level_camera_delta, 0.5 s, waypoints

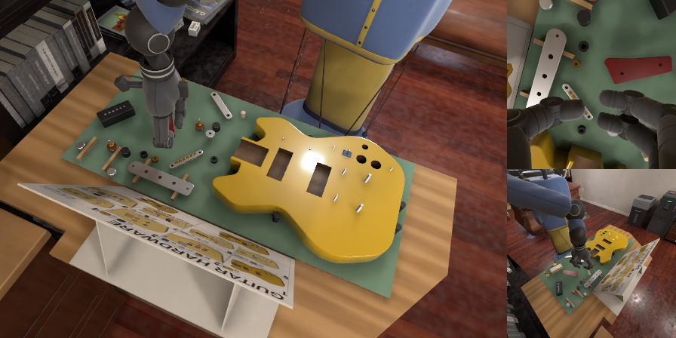R -140 624 476, 0 100 0, 6 0 100, 14, tips 0 -19 159, 15 18 160, -15 18 160. Base. Camera 716, 6 85 52, 100 -8 0

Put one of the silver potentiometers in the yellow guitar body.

R363518505500492500499t500500500i500500500m500500500 B500500500
